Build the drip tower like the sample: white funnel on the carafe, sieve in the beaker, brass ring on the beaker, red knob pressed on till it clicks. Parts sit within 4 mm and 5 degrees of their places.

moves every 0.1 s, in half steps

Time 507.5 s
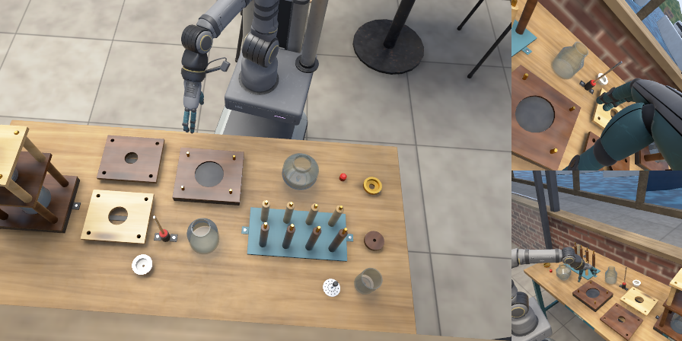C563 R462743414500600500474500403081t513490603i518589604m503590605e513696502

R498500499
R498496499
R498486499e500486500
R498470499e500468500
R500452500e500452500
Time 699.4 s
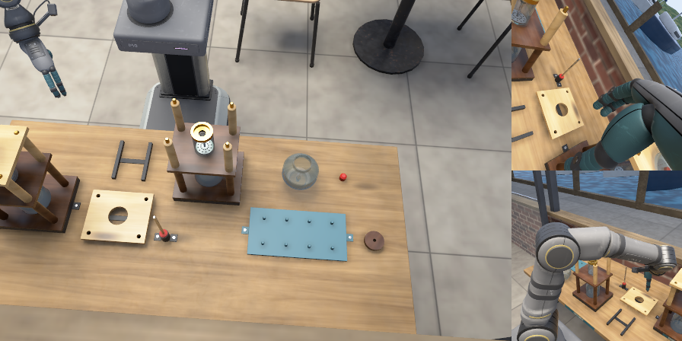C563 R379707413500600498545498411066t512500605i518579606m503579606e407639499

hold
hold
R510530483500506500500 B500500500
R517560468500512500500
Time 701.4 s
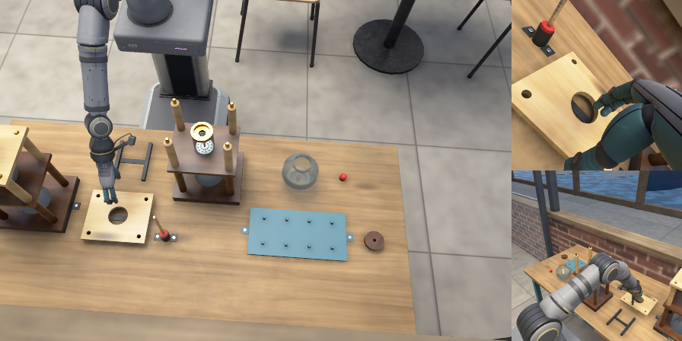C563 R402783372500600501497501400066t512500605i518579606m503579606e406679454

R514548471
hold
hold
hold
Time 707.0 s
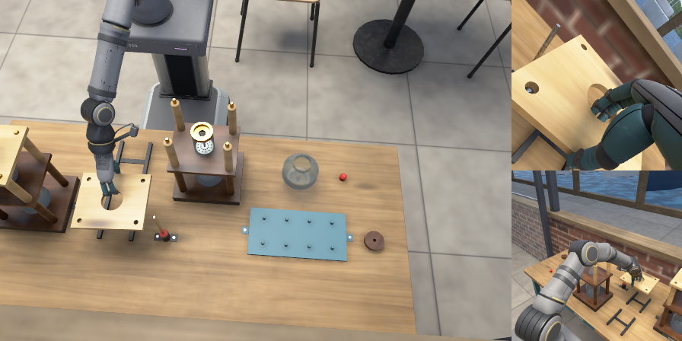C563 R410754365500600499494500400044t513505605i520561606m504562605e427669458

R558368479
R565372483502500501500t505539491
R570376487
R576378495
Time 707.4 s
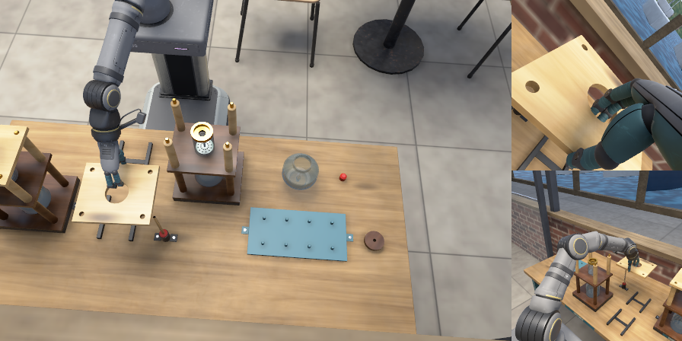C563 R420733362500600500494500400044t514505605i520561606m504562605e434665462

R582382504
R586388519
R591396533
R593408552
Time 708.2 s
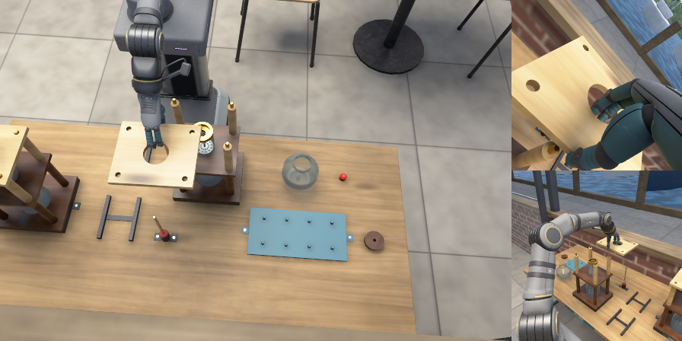C563 R449704376500600500494500400044t514505605i520561606m504562605e447653481

R585496611
R578514610
R571528605
R561536593
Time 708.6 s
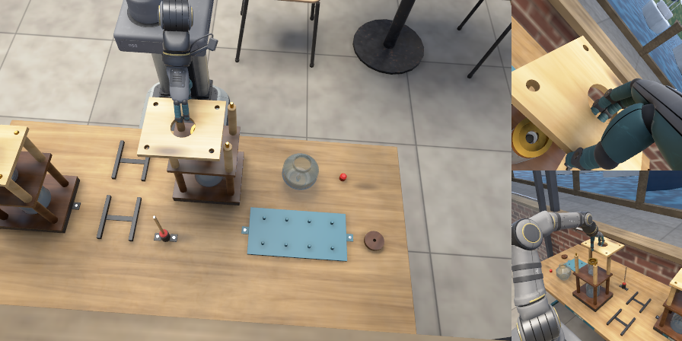C563 R463705393500600500494500400044t514505605i520561606m504562605e450647497

R550538577
R534530555
R519518532
hold
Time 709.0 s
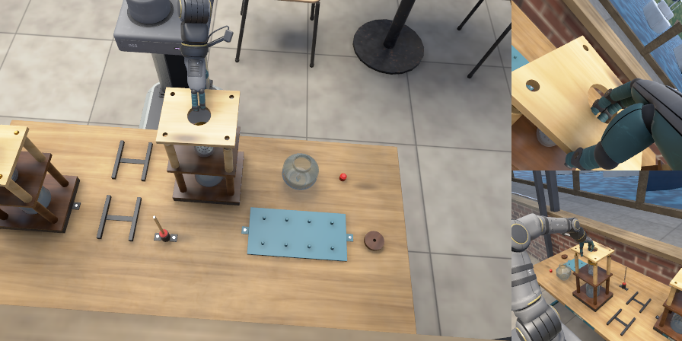C563 R470710404500600500494500400044t514505605i520561606m504562605e451645504

R500500503
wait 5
R497498498
hold
hold
hold
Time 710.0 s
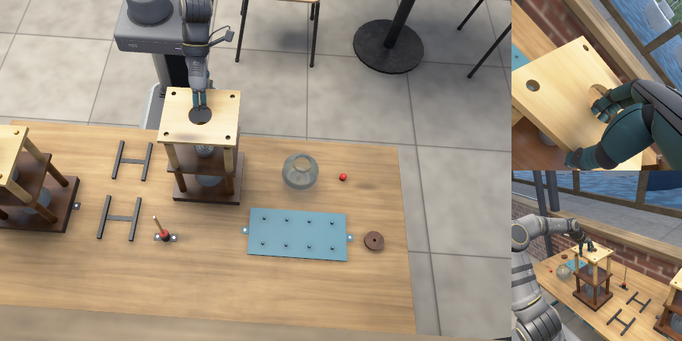C563 R470710404500600500494500400044t514505605i520561606m504562605e451645505

hold
R496502499497502500500
R496508499498502503500
R493512500496502505500
R494514501
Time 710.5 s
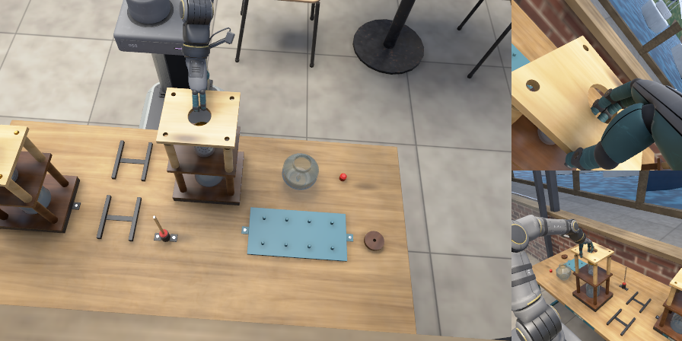C563 R470712404498600499493499400044t514505605i520561606m504562605e452646505

R496512499
R498512499
R498512499
R497514500
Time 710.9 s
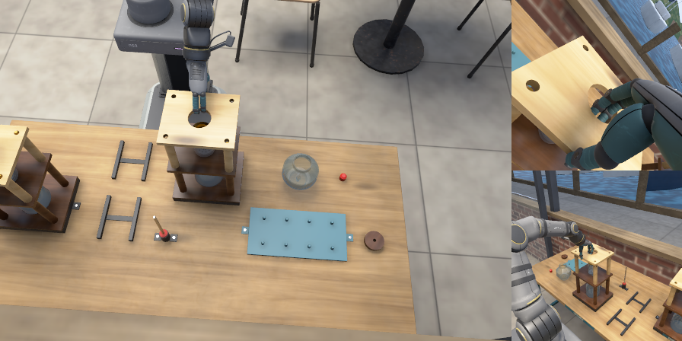C563 R470714404497600499493499400044t514505605i520561606m504562605e453646505

R496514499
R496514499
R497514498
R498514499
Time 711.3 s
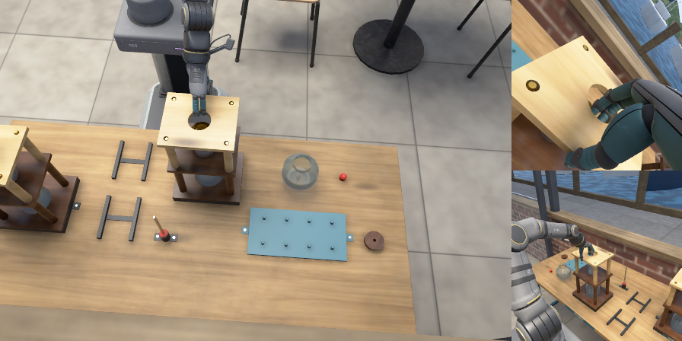C563 R470717404497600499493499400044t514505605i520561606m504562605e453647504

R498510499
hold
R497502500
hold
R498498499
Rt502539490
R498498499
hold
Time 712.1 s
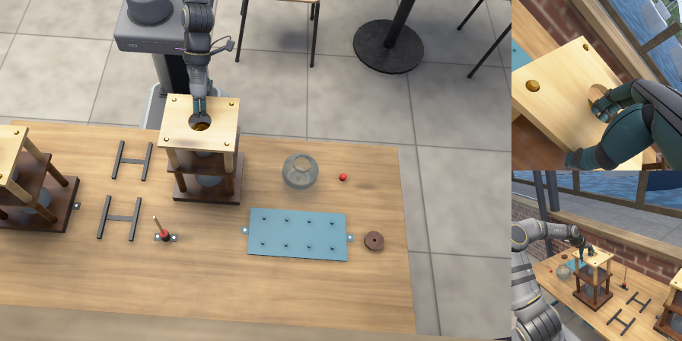C563 R470718404497600499493499400044t514505605i520561605m504562605e454647504

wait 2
R497500500t501523498i498485497m500493498
R497502500t500502500i500499500m500499500
Rt500499500i500501500m500501500
Rt500499500i501501500m500501500
Rt500499500i500502500m500502500
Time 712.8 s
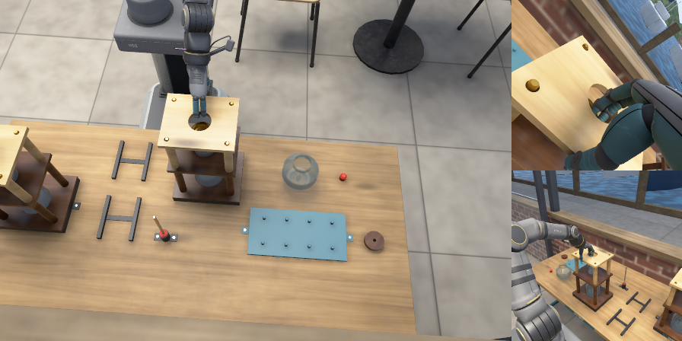C563 R470718404497600499493498400049t514502604i520563606m504564605e454647504

R498498499t500498500i500502500m500503500
R498488499t500495500i499512500m500510500
R498474499t500494500i499514500m500513500
R498460499t499499500i499511499m499510500
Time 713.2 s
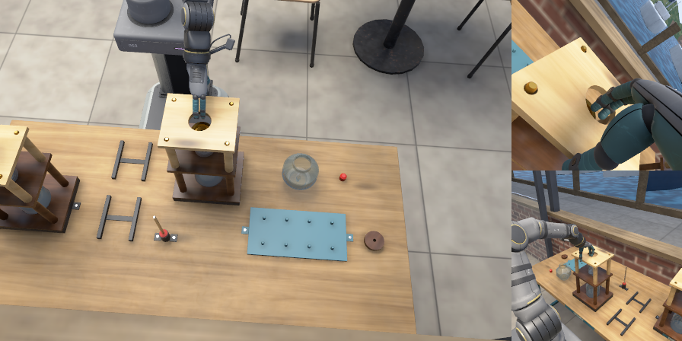C563 R470716404497600499493498400066t513496604i519575606m504575605e453647504

R497456500t499503500
R496466499m499502500
Ri499500500
Rt500501500
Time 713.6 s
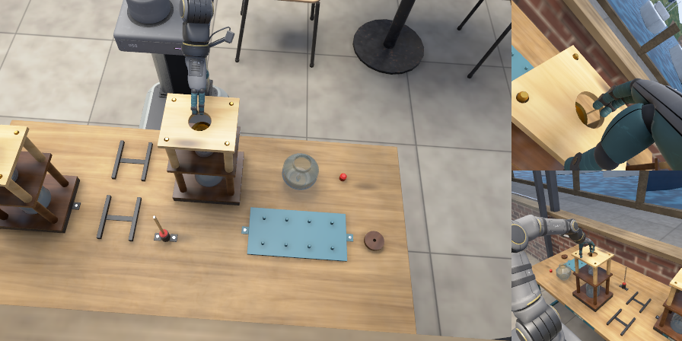C563 R470711404497600499493498400065t513500604i518578605m503578605e452646505

hold
hold
R530488500500496500500t500496500i500504500m500505500
R562478501501490498500
R600474502501486498500
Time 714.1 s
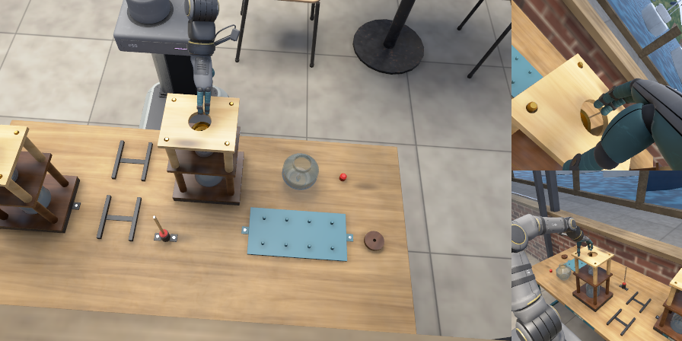C563 R475709404498600499496499400072t513497604i518581605m503582606e453646505

R619480504501482498500m500501500
R626500504501482498500i500501500
R626524504501480498500
R616554504501480498500
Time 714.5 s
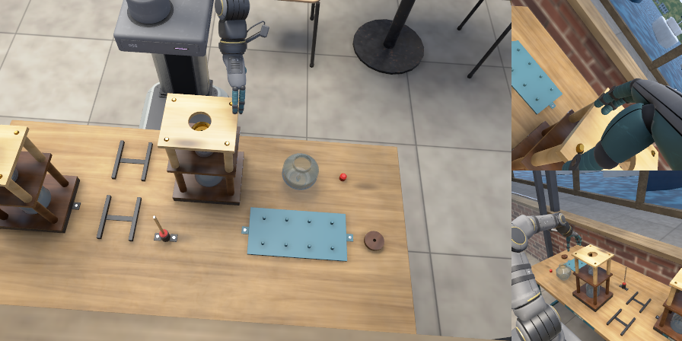C563 R496709405498600499506499400073t513496604i518582605m503582605e459651503

R604578505501480498500
R588598506501482498500
R575608506501484496500
R564608505500486497500
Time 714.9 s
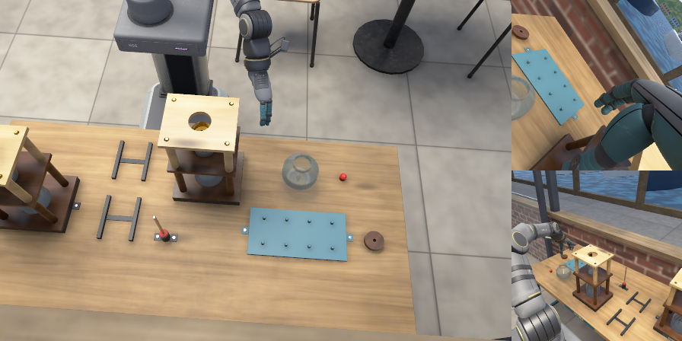C563 R510725406499600500516500401073t513496604i518582605m503582605e466659499

R552600504500488497500
R533568502
R517536500
hold
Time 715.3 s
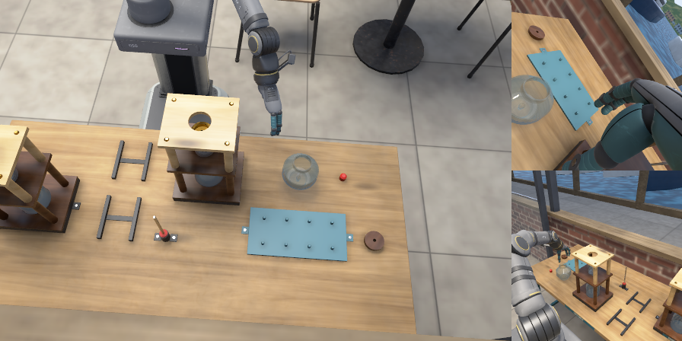C563 R516736406499600500520500402073t513496604i518582605m503582605e470665496

hold
hold
B501501500
B509504500
B523511500
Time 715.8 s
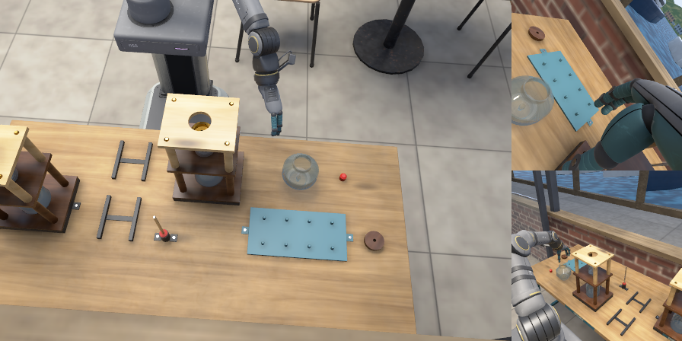C563 R517735406499600499520499402073t513496604i518582605m503582605e471665495

B537517500
B544521500
B541520500
B530515500
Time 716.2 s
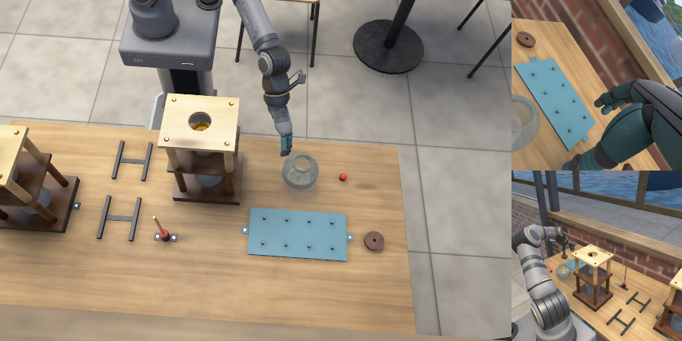C563 R523736389499600500520500402073t513496604i518582605m503582605e477665479

R496496505 B515507500
hold
hold
hold
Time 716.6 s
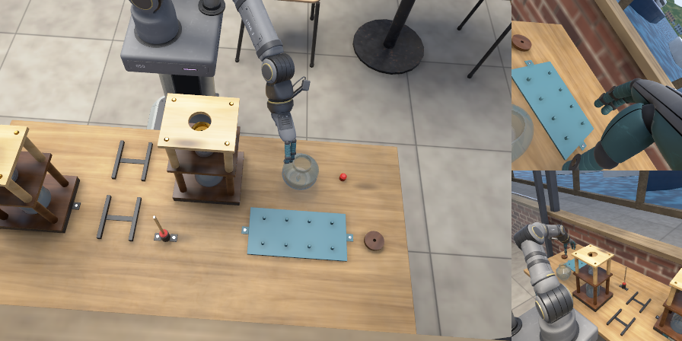C563 R525736386499600500520500402073t513496604i518582605m503582605e478665475

hold
hold
hold
hold
R514524505500492500500
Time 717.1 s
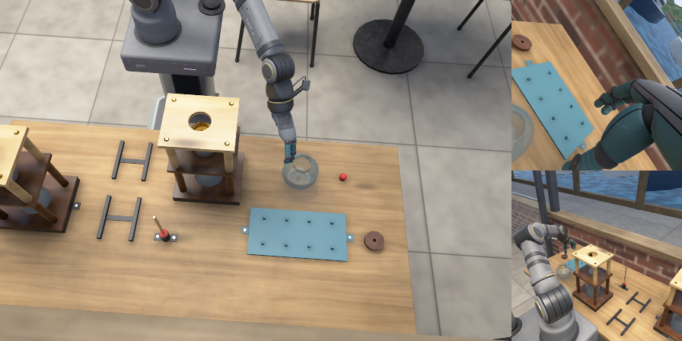C563 R525736386499600500520500402073t513496604i518582605m503582605e479665475

R530550510500486500500
R548578516501478498500
R557590517501474498500
R557592517501472498500
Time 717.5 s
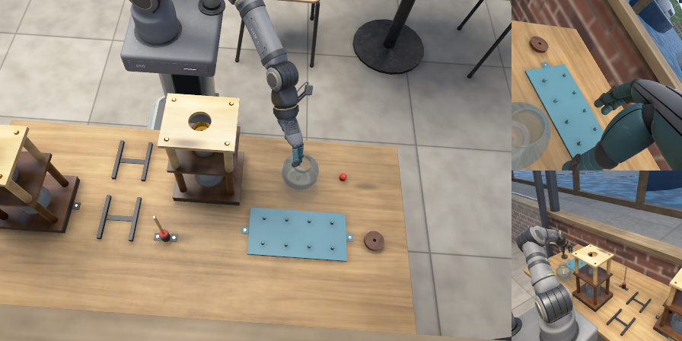C563 R531746388499600500529500404073t513496604i518582605m503582605e481670473

R554588515501474498500
R546576515501478498500
R539562511500482497500
R524540508500488497500
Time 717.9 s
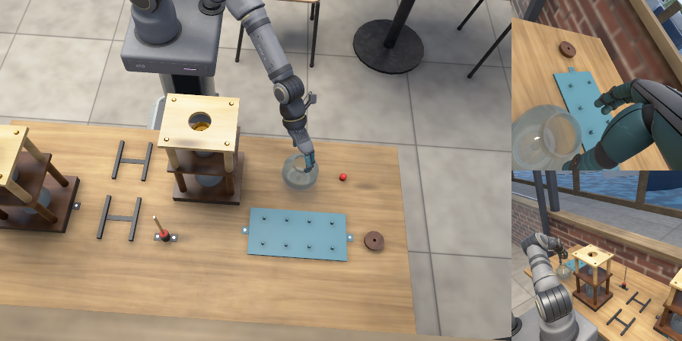C563 R540759390500600500542500409073t513496604i518582605m503582605e483678469

hold
hold
hold
hold
R498518499
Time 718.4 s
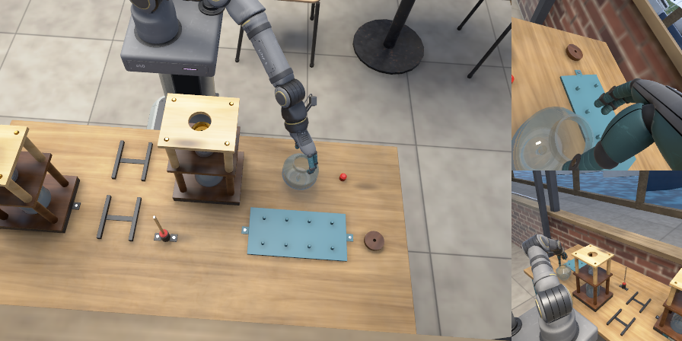C563 R541762390500600500544500410073t513496604i518582605m503582605e483679468

R500538500502498501500
R500550500
R498546499
R498530499
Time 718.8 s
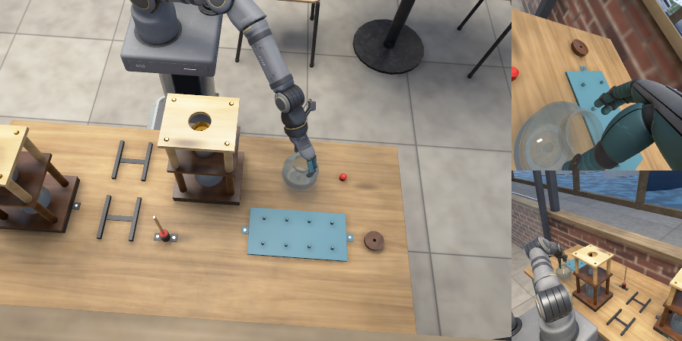C563 R542768390500600501545501411073t513496604i518582605m503582605e484683466

hold
hold
R497498500
R497498500
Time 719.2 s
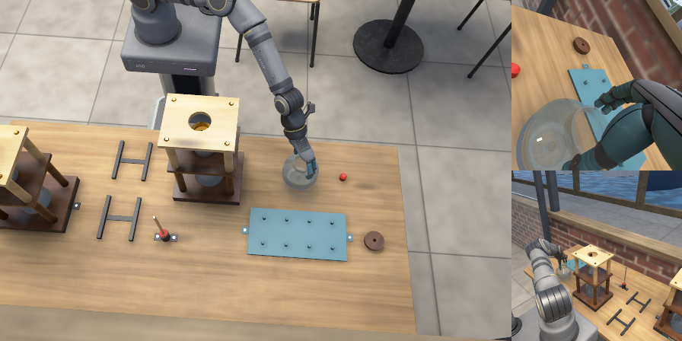C563 R541770390500600501545501411073t513496604i518582605m503582605e484685466

hold
Rt500505500i500495500m500495500
hold
Rt500505500i500495500
Rt500505500i500495500m500495500
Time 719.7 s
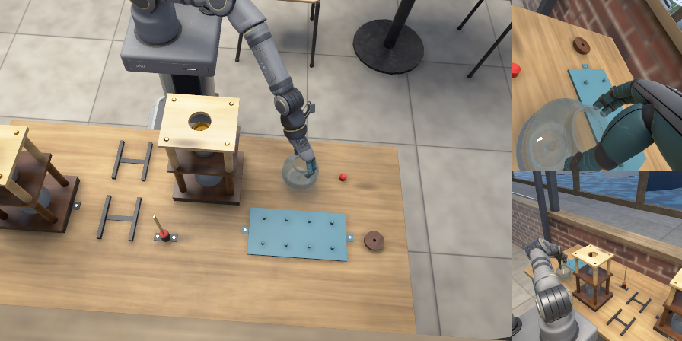C563 R541770391500600501545501411064t513501605i518577605m503578605e484685466

Rt500505500i500495500m500495500
Rt500505500i500495500m500495500
Rt500504500i500495500m500495500
Rt500499500i500495500m500495500
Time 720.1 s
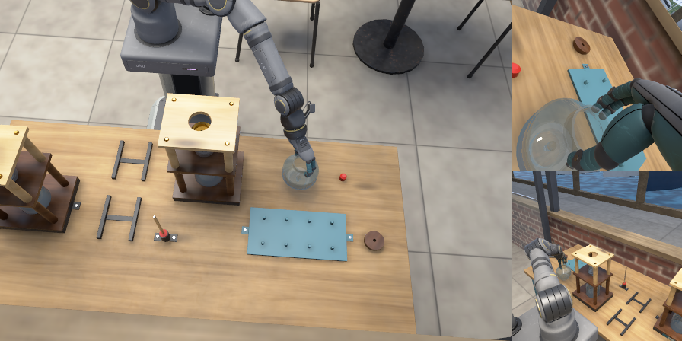C563 R541770391500600501545501411054t513505605i518572605m503572606e484685466

Rt500501500i500499500m500500499
Rt500513500i500494500m500497500
Rt501525497i500487499m500494499
Rt502532494i499481497m500490498
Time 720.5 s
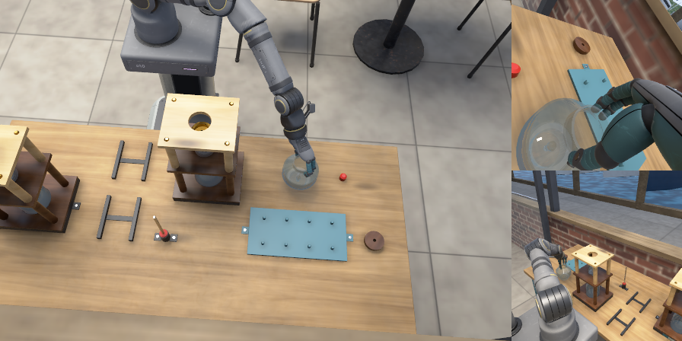C563 R541770391500600501545501411051t513507605i518571605m503571605e484685466

Ri499480497
Rt503531493i499478496m501488497
R498490499m501488498
R498476499
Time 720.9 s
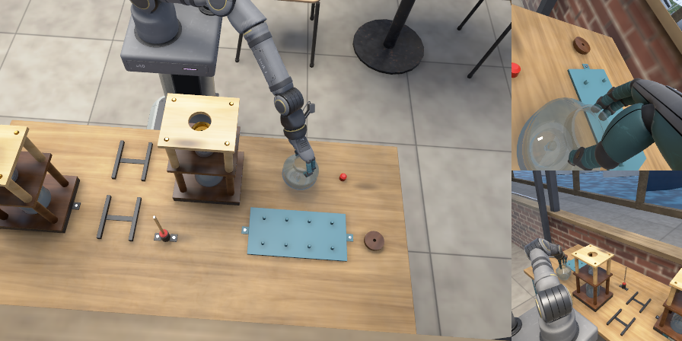C563 R541770391500600501545501411050t513508605i518570605m503571605e484685466

R497454500
R493434500498498499500
R488412499498496499500
R480390497500490500500
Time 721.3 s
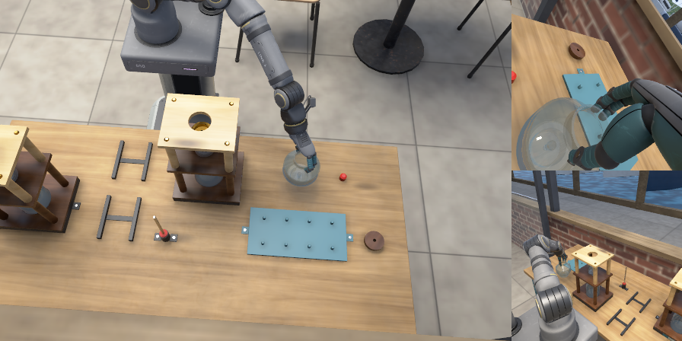C563 R541762391500600500546500411050t513508605i518570605m503571605e483679467

R470374497500486500500
R460364497499480502500
R452360497500478500500
R448358496500476500500
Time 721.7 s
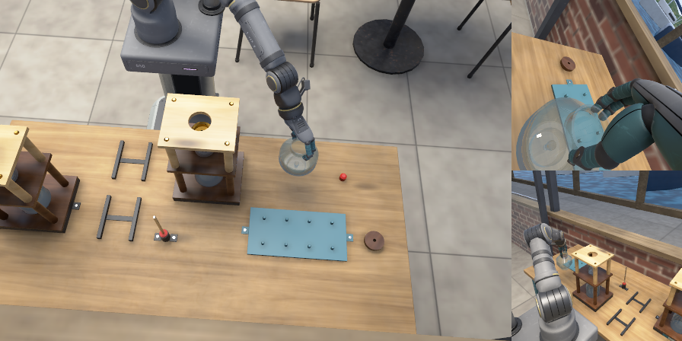C563 R536741390500600500554500416050t513508605i518570605m503571605e474664468

R445358494500474500500e428424503
R444358495500472500500
R441360496500470500500
R438362496502470501500
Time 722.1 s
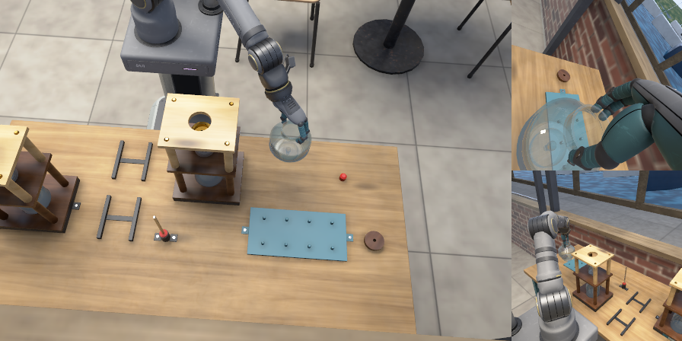C563 R527719389500600500566500425050t513508605i518570605m503571605e462652468

R434364495502470501500
R431366496500470500500
R424370495500470500500
R415374497500468500500
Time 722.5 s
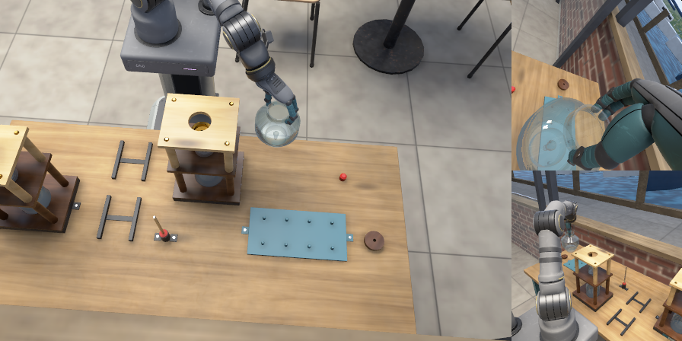C563 R516698389500600500578500437050t513508605i518570605m503571605e451646469

R401386499500466500500
R387400501500466500500
R375426504500464500500
R364452508500466500500
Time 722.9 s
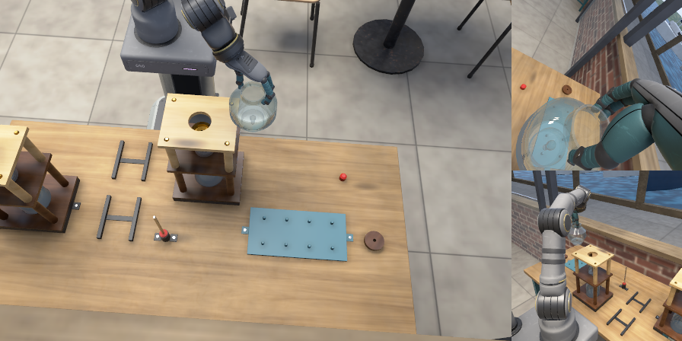C563 R500681389500600499588500453050t513508605i518570605m503571605e442642470

R360482513500466500500
R365506517502470501500t501531493
R378522519502472501500
R400530518502478501500
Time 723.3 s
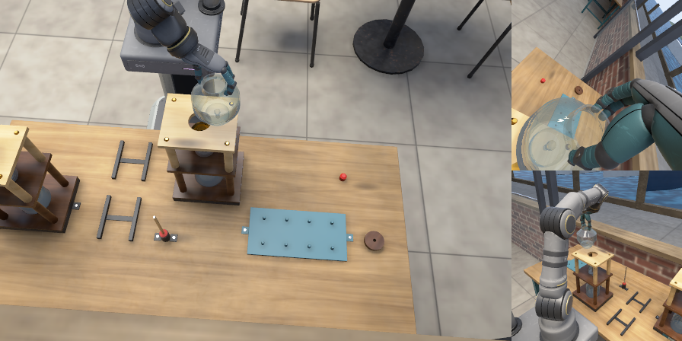C563 R478680392500600499595500470050t513508605i518570605m503571605e435640473

R426528515500484500500
hold
hold
hold
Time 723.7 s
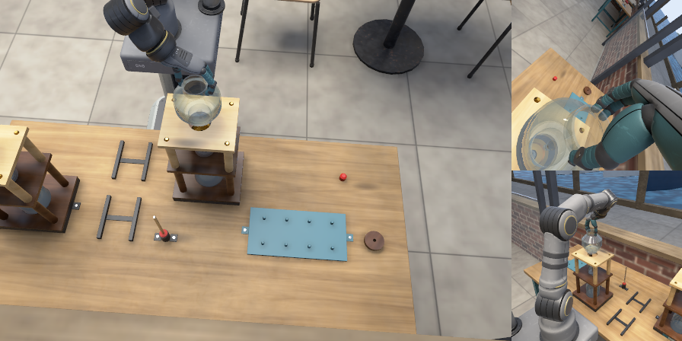C563 R469683394500600499597500476050t512508605i518570605m503571605e432639475

hold
R498498499502500501500
R497502498
R496506495504500501500
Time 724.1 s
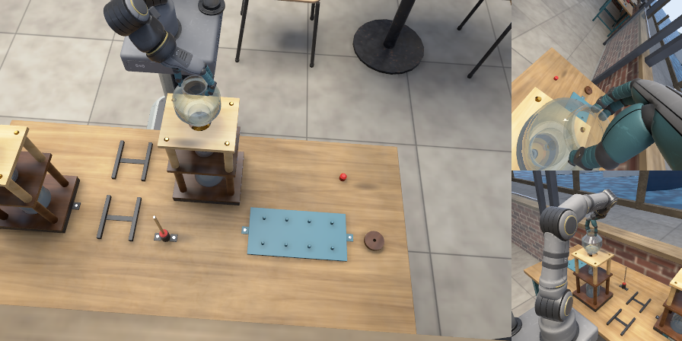C563 R469684393499600499597500477050t512508605i518570605m503571605e432639474

R495510494
R495512494
R495512496
R497514498
